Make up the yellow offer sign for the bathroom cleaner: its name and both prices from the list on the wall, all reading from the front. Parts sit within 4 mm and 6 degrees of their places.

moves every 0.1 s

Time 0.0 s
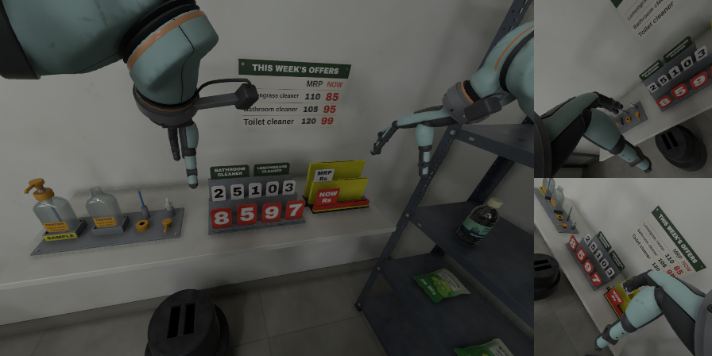C532 R567541340500600500453500588081t513490603i518589604m503590605e622544284 L471541324500600500546500411081t513510603i518411604m503410605e427498251

R500498498 L499499498
B505499505
B518495517
B532492530
R496502508 L497502508 B542490539
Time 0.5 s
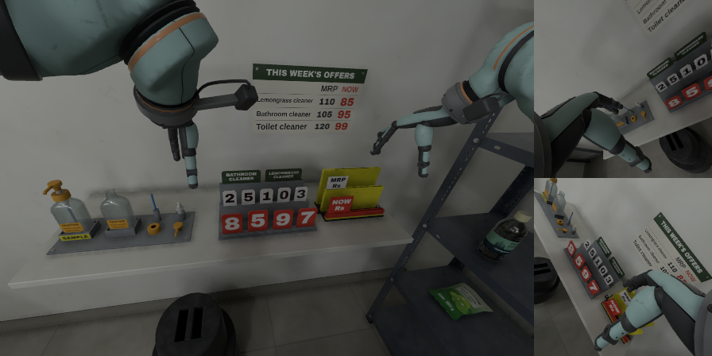C531 R567541341500600501453499588081t513490603i518589604m503590605e621544288 L471541325500600501546501411081t513510603i518411604m503410605e425499255

B544489541
B538491536
B525494524
hold
hold
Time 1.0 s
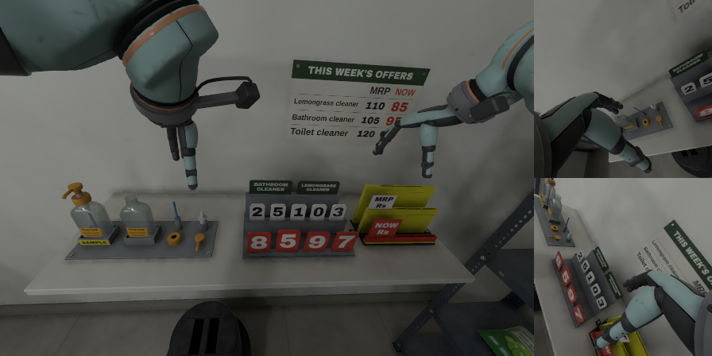C532 R568541338501600499453501588081t513490603i518589604m503590605e624544281 L472541322500600500546499411081t513510603i518411604m503410605e428497248

hold
hold
hold
hold
hold
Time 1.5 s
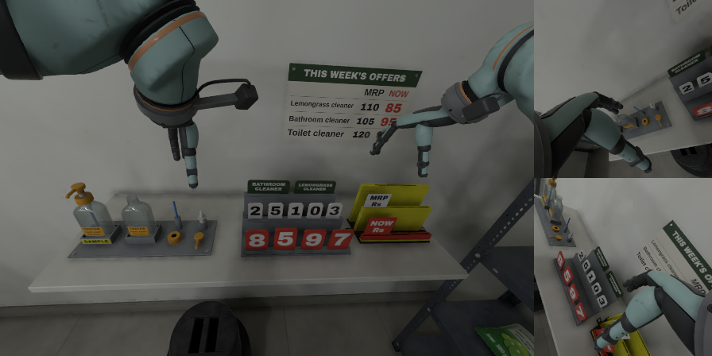C532 R567542340500600499453501588081t513490603i518589604m503590605e622543283 L471542324500600499546499411081t513510603i518411604m503410605e427498251

hold
hold
hold
R495505501500503500500t500504501i500497501m500496500 L494499499
R488513506500506500500t500509501i500491501m500491500 L487500501
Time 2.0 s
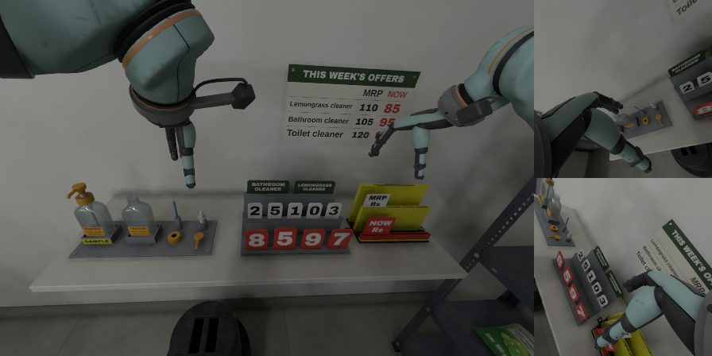C531 R566542341500600500455500589081t513490604i518588604m503589605e622544285 L470541324500600500546500411081t513510603i518411604m503410605e426498252

R481520508500508500500t500511501i500489501m500488500 L480500499
R477526508500508500500t500513500i500488500m500488500 L474499496
R476530508501507500500t500511500i500490500m500488500 L470498495
R475533509501507500500t500511500i500489500m500488500 L470497495
R475535510500507500500t500513500i500489500m500488500 L472498496
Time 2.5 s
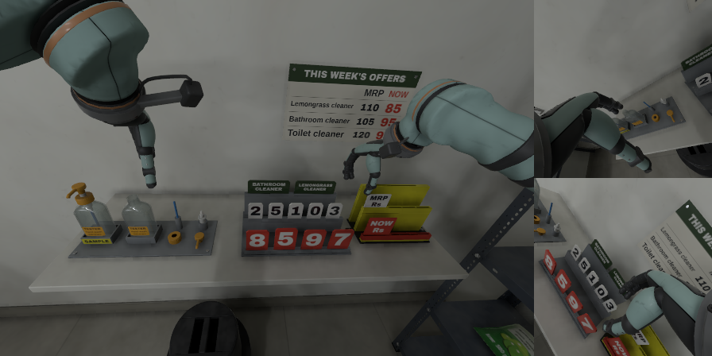C532 R555558346501600500469501595050t513508605i518570606m503570605e620540287 L457541323500600500546500411081t513510603i518411604m503410605e416499246

R477537510500508501500t500512500i500489500m500488500 L475499498
R479540508501508501500t500510500m500495500 L482499498
R482541507501507500500t500503500i500494500m500495500 L490499498
R486542505501507500500t500503500i500496500m500496500 L496498498
R489542503501507501500t500505499i500494499m500497500
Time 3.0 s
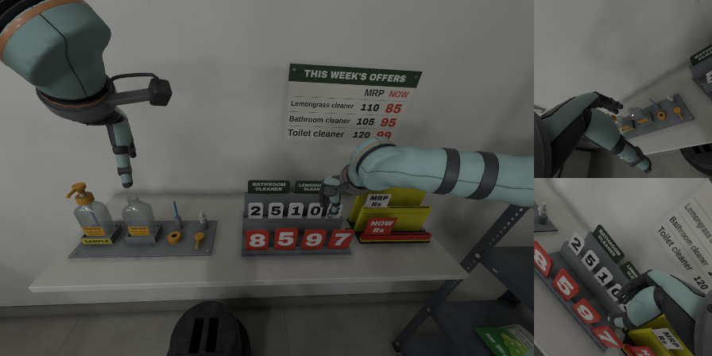C532 R544582351501600500483500599026t513520605i518558606m503558605e613531292 L448541323500600500546500411081t513510603i518411604m503410605e411500243

R492537502500507501500t500502500i500499500m500498500
R495530501500507501500
R498520499501505500500i500501500 L499499498
R499512498501503500500
R500505498
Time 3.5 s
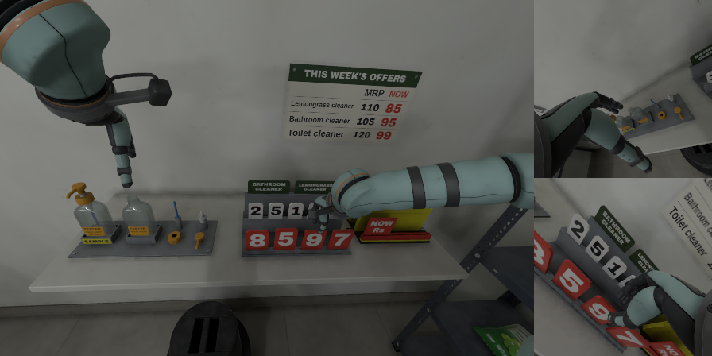C532 R542598352500600500494500600022t513522605i518556605m504557605e606525298 L448541323500600500546500411081t513510603i518411604m503410605e411500243

hold
hold
hold
R499498499
hold
L499498498
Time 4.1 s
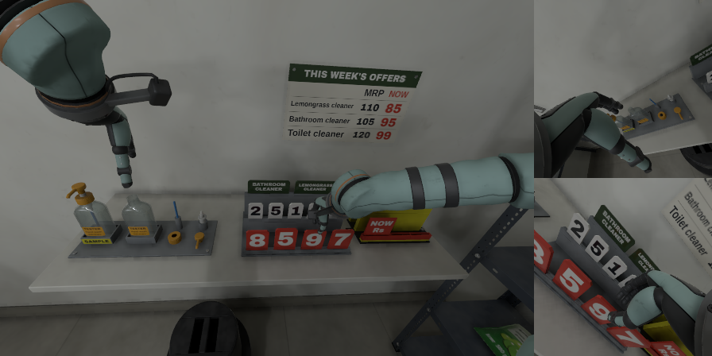C532 R541598352500600500493500600022t513522605i518556605m504557605e605525298 L448541323500600500546500411081t513510603i518411604m503410605e411500243

L499497497
hold
hold
hold
R500505498t500502500i500498500m500498500
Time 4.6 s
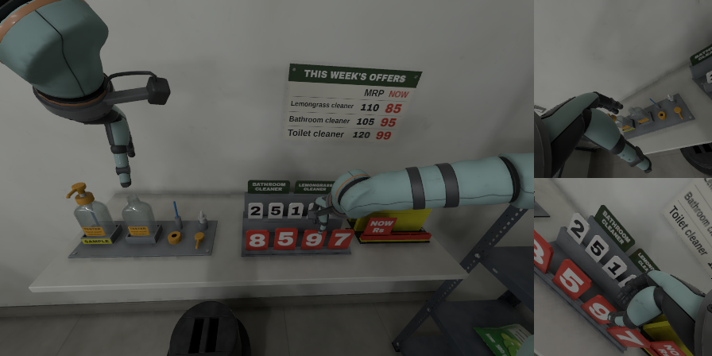C532 R541598352500600500493500600022t513522605i518556605m504557605e605525298 L448541322500600500546500411081t513510603i518411604m503410605e411500243

R501512497t500505499
R500513496t500503500m500498500e496502505
R500510497t500505500i500495500m500495500
R500506498t500504500m500495500
R500503498t500505500i500495500m500495500
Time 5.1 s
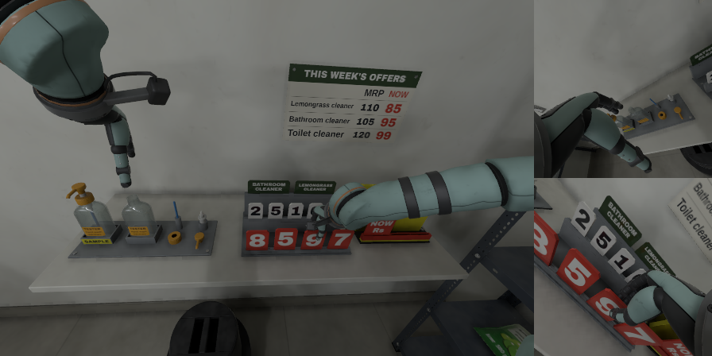C532 R542605351500600500493500600011t513528605i518551605m504551605e604526300 L448541322500600500546500411081t513510603i518411604m503410605e411500243

Rt500505500i500495500m500494500
Rt500504500i500495500m500494500
Rt500505500i500495500m500494500
Rt500500499i500494500m500499500
Rt500505498i500498499m500498498
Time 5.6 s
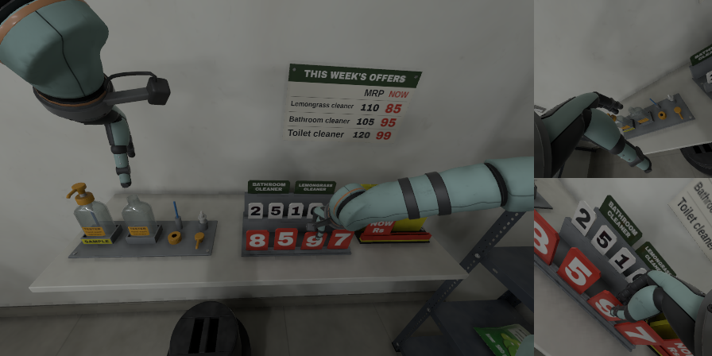C532 R542605351500600500493500600003t513530605i518546606m503546606e604526300 L448541322500600500546500411081t513510603i518411604m503410605e411500243

Rt501510497i499496498m500497498
Rt501513495i499493496m500495497
Rt501512496
hold
hold
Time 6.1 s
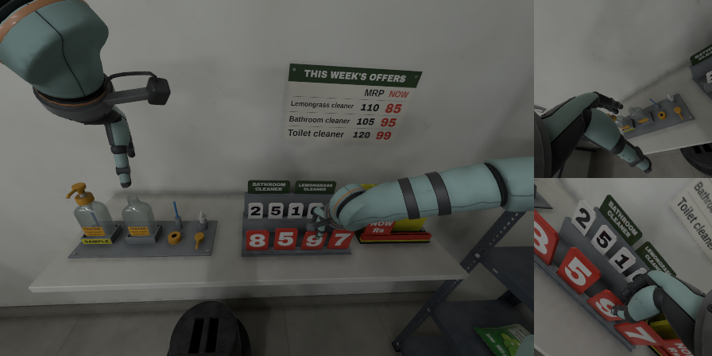C532 R542605351500600500493500600001t513532604i517545605m503546605e604526300 L448541322500600500546500411081t513510603i518411604m503410605e411500243

hold
R499496497
hold
hold
hold
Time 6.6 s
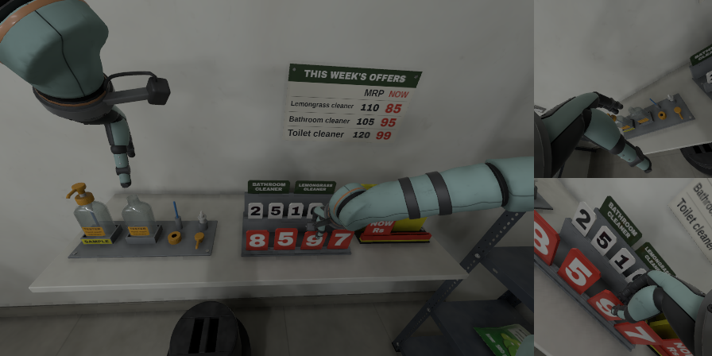C532 R542604351500600500493500600001t513532604i517545605m503546605e604526300 L448541322500600500546500411081t513510603i518411604m503410605e411500243

R500493498
R500487498
R499483499
R500482498
R507484491
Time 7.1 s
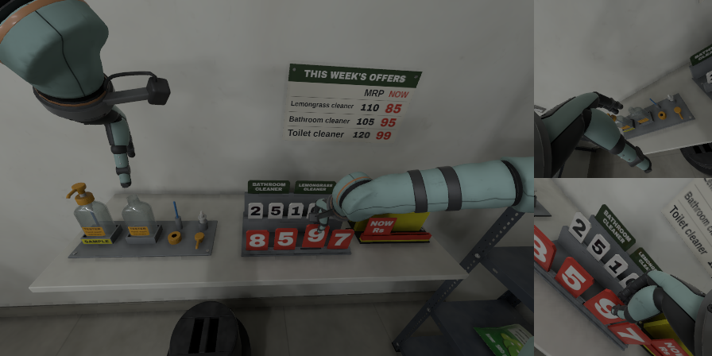C532 R542598351500600500493500600001t513532604i517545605m503545605e607527297 L448541322500600500546500411081t513510603i518411604m503410605e411500243

R516488484
R531491487500500501500
R544493494
R550495499501500501500
R551496502e523537461
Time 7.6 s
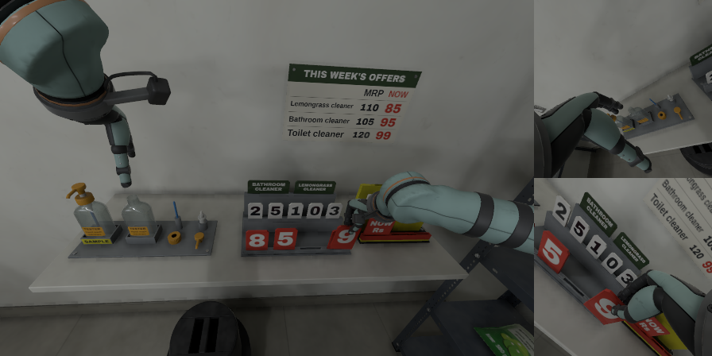C532 R563594347497600501493499600001t513532604i517545605m503545605e625548280 L448541322500600500546500411081t513510603i518411604m503410605e411500243

R551496505e516529465
R551496507e511526470
R551497508501500500500e506521476
R551498509
R551498511501501500500
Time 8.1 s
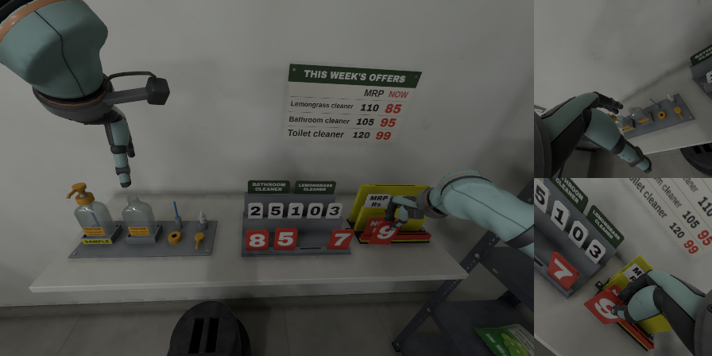C532 R592594352497600502493498600001t513532604i517545605m503545605e630562265 L448541323500600500546500411081t513510603i518411604m503410605e411500243

R551498513501501500500
R549499516501500500500
R545500519501500500500
R535500522
R523501523501501500500
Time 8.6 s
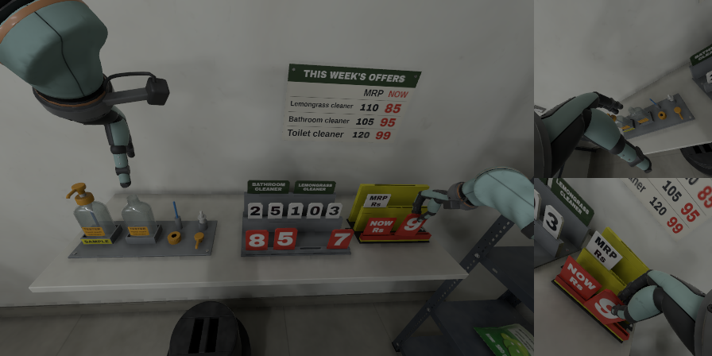C532 R616595363495600503493497600001t513532604i517545605m503545605e629566266 L448541323500600500546500411081t513510603i518411604m503410605e410500243

R511501519
R503500514
hold
R499498501
hold
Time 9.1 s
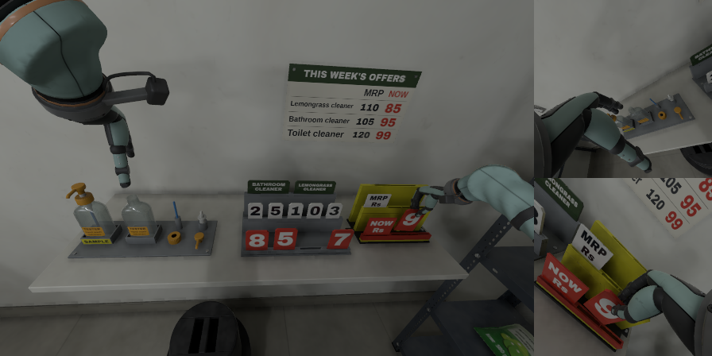C532 R618596368495600503494497600001t513532604i517545605m503545605e628565272 L448541322500600500546500411081t513510603i518411604m503410605e411500243

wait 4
R498497499
hold
hold
R500498498
hold
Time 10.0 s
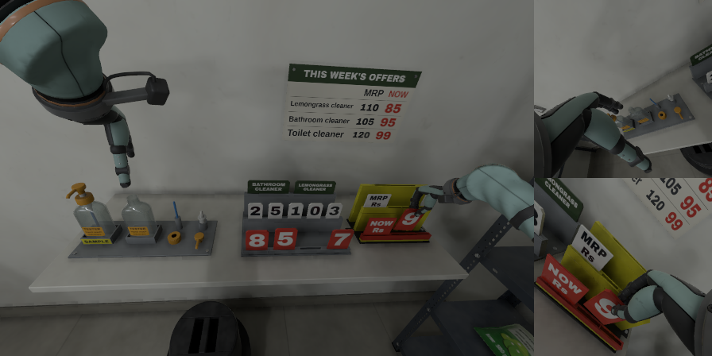C532 R618596369495600503494496600001t513532604i517545605m503545605e628565272 L448541322500600500546500411081t513510603i518411604m503410605e411500243

R499499499499499500500
R498501499497498501500
R498503499496497501500
R498503499496497501500
R499503499
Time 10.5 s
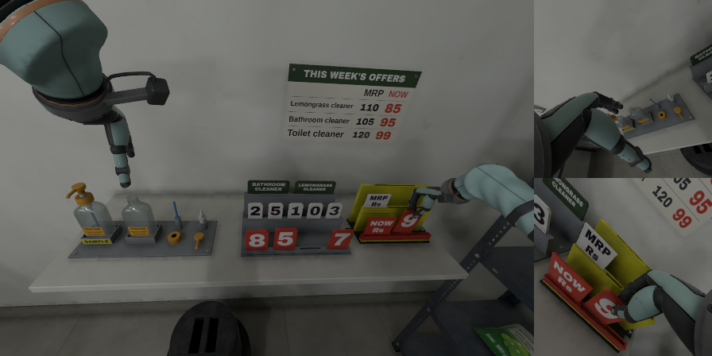C532 R617598369494600497490502600001t513532604i517545605m503545605e627564274 L448541323500600500546500411081t513510603i518411604m503410605e411500243

R499503498
R501502498
R502501498
R500501498500500499500
R498502499500500497500
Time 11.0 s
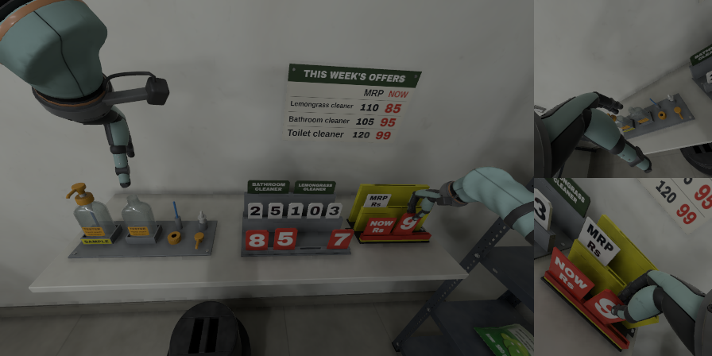C532 R617600369494600497490502599001t513532604i517545605m503545605e627564274 L448541322500600500546500411081t513510603i518411604m503410605e410500243

R496503499501500496500
R496503498501500496500
R497502498
R497503498500500498500
R498504498
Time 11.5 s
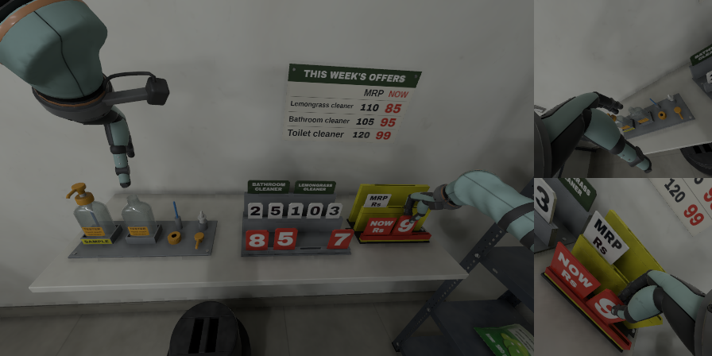C532 R616603369500600498490502599001t513532604i517545605m503545605e627565274 L448541322500600500546500411081t513510603i518411604m503410605e411500243

R499503498
hold
R500499499
hold
hold
hold
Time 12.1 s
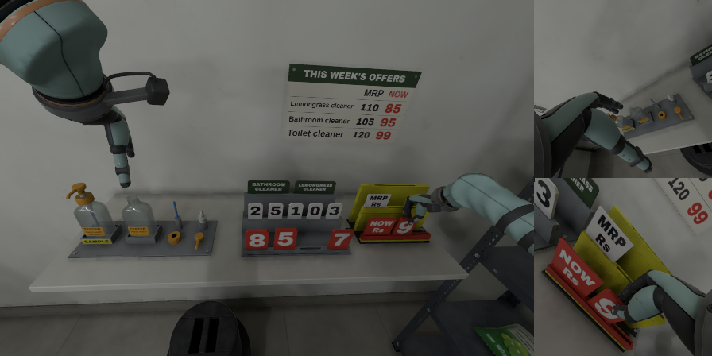C532 R616604369500600498490502599000t513532604i517545605m503545605e627565274 L448541323500600500546500411081t513510603i518411604m503410605e411500243

Rt501512496m501496499
hold
hold
R500499498
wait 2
R500499497t501510497i500494498m500497499
R500499495t500504499i500498499m500499499
Rt500499500i500501500m500501500
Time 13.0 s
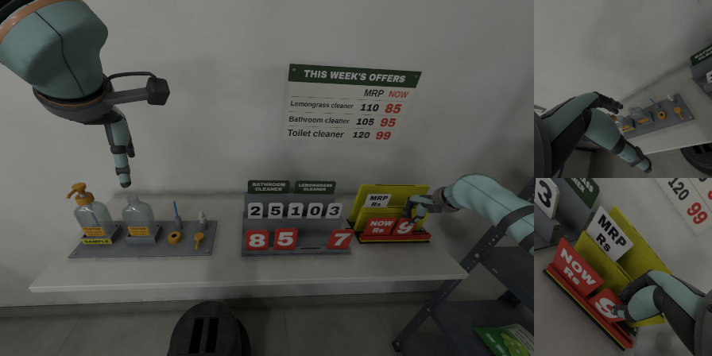C532 R616604368501600498490502599001t513532604i518546605m504545606e628565273 L448541323500600500546500411081t513510603i518411604m503410605e411500243

R500499497t500499500m500501500
Rt500498500i500501500m500501500
Rt500497500i500502500m500502500
R500498498t500495500i500505500m500506500
Rt500496500i500505499m500506499
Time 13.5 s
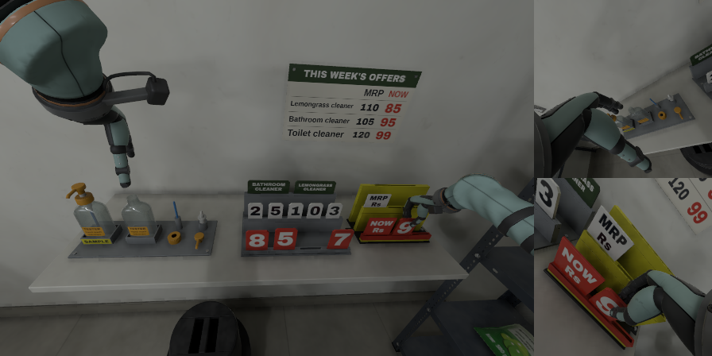C532 R616604367500600498490502599011t513528605i518551605m504551606e628565273 L448541322500600500546500411081t513510603i518411604m503410605e411500243

Ri500503500m500504499
R499496499m500501500
R499487499
R499478498
R496475494
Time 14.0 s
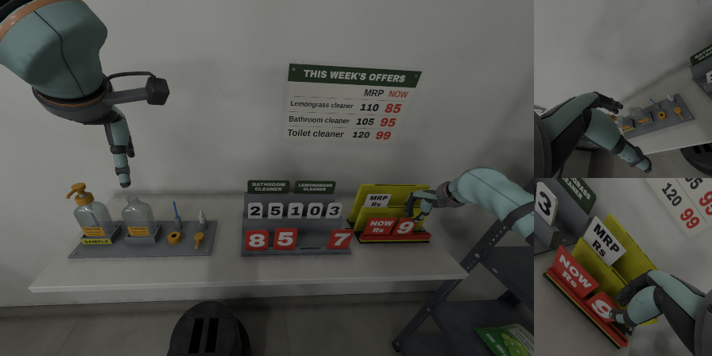C532 R616598367500600498490502599014t513526604i518553605m504553606e628563273 L448541322500600500546500411081t513510603i518411604m503410605e411500243

R491476491t500497500i500502500m500502500
R477479489t500496500i500504500m500504500
R463484488t500496500
R456490489500501500500
R453494490
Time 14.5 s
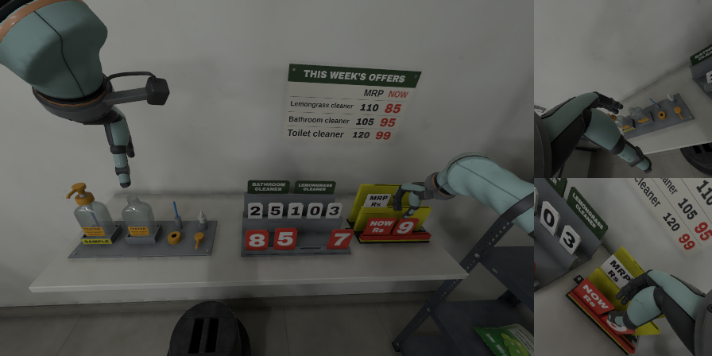C532 R599591362501600498491502600022t513522604i518556605m504557606e628558272 L448541323500600500546500411081t513510603i518411604m503410605e411500243

R452496490
R452497491501500501500
R452499491
R452500491
R452501492
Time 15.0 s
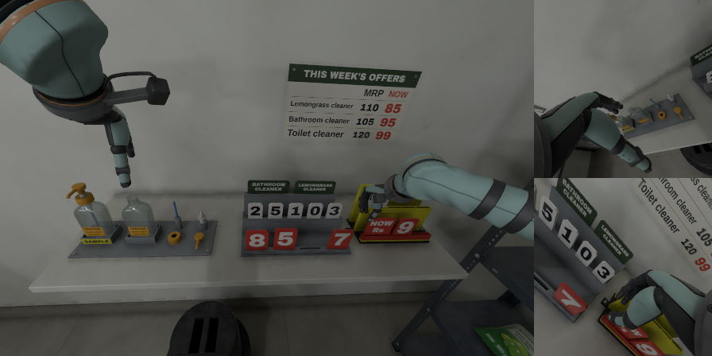C532 R572591358501600499492501600023t513522604i518557605m504557606e626549279 L448541323500600500546500411081t513510603i518411604m503410605e411500243

R452501492
R452501492500501500500
R452501492
R452501493501500501500
R452502492
